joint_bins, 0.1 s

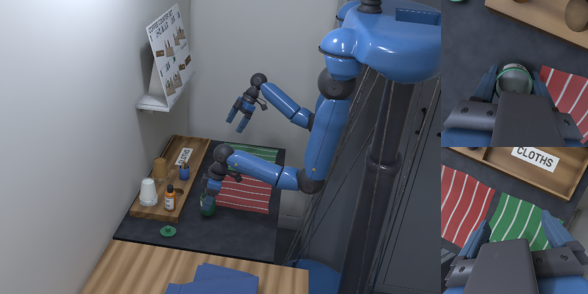R joints 11 5 115 23 -101 -46, 516 -210 182, 35 33 -88, 69 -73 0, 94. L joints -1 -1 103 -5 -88 19, 482 225 57, 24 8 -97, 31 -95 0, 58. Torso joints 746. Base. Camera 7 1572 1101, 27 -83 -49, -94 -33 4

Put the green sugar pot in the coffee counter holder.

128 128 127 128 128 128 255 126 135 126 128 123 129 139 128 128 128 128
